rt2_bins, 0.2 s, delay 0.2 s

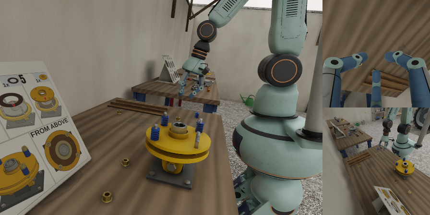R 305 16 988, 20 5 -98, 98 4 20, 38, tips 0 -27 146, 23 13 147, -23 14 147. Base. Camera 230 812 1145, 20 -94 -28, -97 -24 11

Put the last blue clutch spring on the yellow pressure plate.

0 117 89 114 132 138 98 187 128 128 128 128 128 128 128 128 128 128 128 128
